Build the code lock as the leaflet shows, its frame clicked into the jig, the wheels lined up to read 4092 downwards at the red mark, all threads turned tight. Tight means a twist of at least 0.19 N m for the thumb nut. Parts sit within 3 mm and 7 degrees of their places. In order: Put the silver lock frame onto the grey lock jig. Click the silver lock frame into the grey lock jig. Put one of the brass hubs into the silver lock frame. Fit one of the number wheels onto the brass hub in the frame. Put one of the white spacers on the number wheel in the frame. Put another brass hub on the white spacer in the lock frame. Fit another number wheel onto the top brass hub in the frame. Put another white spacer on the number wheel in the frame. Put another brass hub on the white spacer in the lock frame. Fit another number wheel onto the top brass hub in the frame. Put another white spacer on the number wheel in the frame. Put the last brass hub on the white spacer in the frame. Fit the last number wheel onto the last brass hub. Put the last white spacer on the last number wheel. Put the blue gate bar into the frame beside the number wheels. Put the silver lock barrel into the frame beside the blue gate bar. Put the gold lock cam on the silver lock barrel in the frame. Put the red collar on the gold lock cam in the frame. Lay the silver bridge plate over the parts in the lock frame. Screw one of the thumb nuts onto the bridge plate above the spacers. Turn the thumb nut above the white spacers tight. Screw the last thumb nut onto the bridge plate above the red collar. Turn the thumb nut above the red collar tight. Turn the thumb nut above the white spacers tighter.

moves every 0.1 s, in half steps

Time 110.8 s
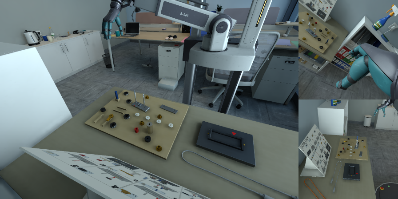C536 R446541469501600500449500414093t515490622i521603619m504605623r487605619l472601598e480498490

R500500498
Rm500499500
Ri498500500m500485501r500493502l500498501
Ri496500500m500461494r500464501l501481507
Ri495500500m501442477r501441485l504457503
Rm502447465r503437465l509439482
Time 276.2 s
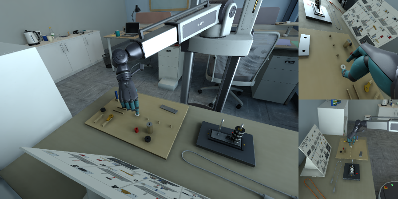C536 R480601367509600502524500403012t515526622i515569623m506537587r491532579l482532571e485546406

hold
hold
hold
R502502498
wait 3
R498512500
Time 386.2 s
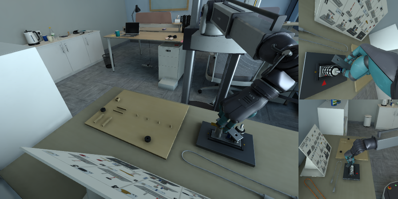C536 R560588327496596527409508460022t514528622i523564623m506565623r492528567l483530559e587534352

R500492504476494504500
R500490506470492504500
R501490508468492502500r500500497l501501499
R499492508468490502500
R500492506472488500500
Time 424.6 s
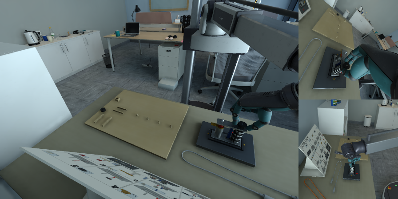C536 R570585326499600506434495575023t514528622i524566623m506565623r492529567l483531557e592533329

Rm500503500
R498500500500492500500i500501500r500500503l500500502
R498500502500466500500m500501500r500500505l499500509
R498500502500438500500r499502509l499500507
R498500502500416500500
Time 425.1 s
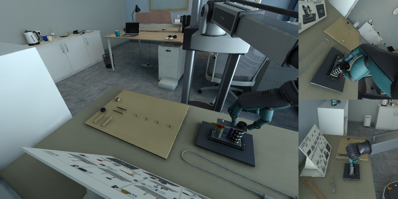C536 R570585326498600506413495550028t514526621i524569623m506569623r492529573l482531564e596533335

R500500500500402500500r499502505l500500504
R500498502498396500500r500501503l500502506
R500500502498394500500r500501502
R498500502498394500500
R498500502498396500500
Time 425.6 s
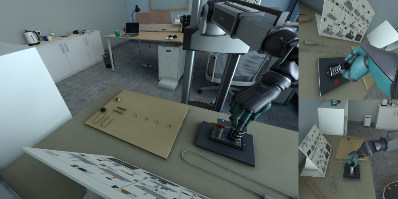C536 R570585326495600503410496456028t515525621i524569623m506569623r491531578l482532570e597533362

R498500504498394500500
R498500502498396498500
R498498502498398498500
R496498502496402498500
R494498500496402498500
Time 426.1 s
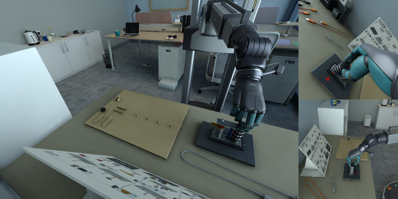C536 R571586326495600498485497401028t515525621i524569623m506569623r491532578l482532570e580533379

R494498500498400498500
R494498500500398498500
R496500498500396496500
R496500498500396496500
R496498498500396496500
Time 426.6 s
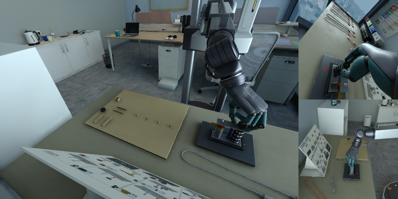C536 R570586326499600495573497432028t515525621i524569623m506569623r491532578l482532570e557533371

R496498498500394496500
R498500498502398498500m500499500
R496500498502410498500t500504500i500497500m500496500
R496500498502434498500
R498500500502486498500i500497500m500496500
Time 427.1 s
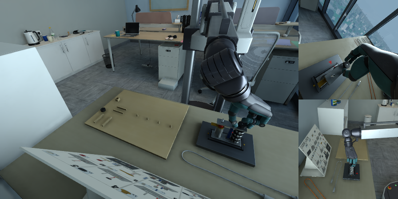C536 R570586326504600496600496501023t515529621i524567623m506566623r491532578l482532570e548533348

R500498500502542498500t500503501i500501500m500501500
R498498502502578500500t500503501m500501500
R498500502500596500500t500503500
R500500502498604500500t501505500
R500500502498606500500t502504499i500498500m500498500
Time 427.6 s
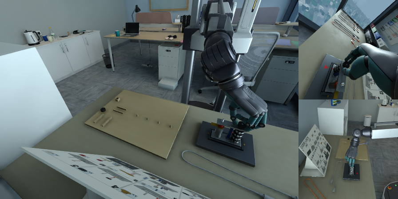C536 R570586326500600496570497428020t514532622i524568623m506566623r491532578l482532570e554533366

R500500502498606500500t502508497i500496499m500496498r500499496l501499498
R502500500498604500500t502511496i499494499m500494498l501499496
R502500500498602500500r500499496l502499496
R502498498498602500500r500499496l502499496
R502498498498600502500r500499496l502500496
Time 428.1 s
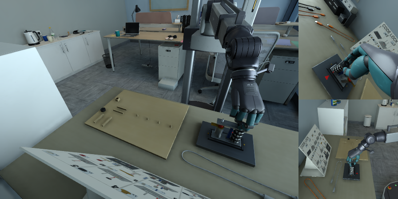C536 R570586326497600498490497401017t513533621i523566623m506564622r492530574l483531565e575533380

R500498496498600502500t503511496r500499496l501499496
R500498496500602502500r500499496l501499496
R500498496500604502500r500499496l500499496
R498498494500606504500
R496498494500604504500r500499496
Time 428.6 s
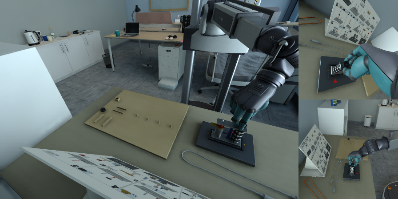C536 R570586326496600501413497451017t513533621i523565623m506563622r492529569l484530559e595533367

R496500494500606502500r500499496l500501499
R496500496502606500500t504512496r500500496
R494498496502606500500t505512496l500501499
R494498496502604502500t504510497i500498500m500498500
R492498497504594500500t502504499i500499500m500499500r500500499
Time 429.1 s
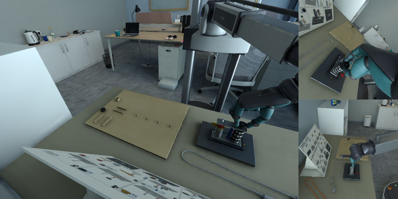C536 R571586326498600504411496545017t513532622i523565622m506563622r492529566l483531557e598533340

R492498497504576500500t499500500i500501500m500501500r500500501
R494498498502524500500t500500499
R494498498502468500500t501500500i500502500m500501500
R496500500500428500500t502500500i500502500m500501500
R498500502500406500500t502500500i500503500m500503500l500499501
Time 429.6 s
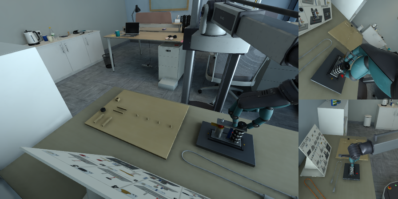C536 R570586326498600505412496548022t511528622i523566623m506564622r492529567l483531557e597533338

R500500502500398500500t502500499i500502500
R500500502500396502500i500499500
R498500502498394500500
R498500502498394500500t499502499
R498500502498396500500
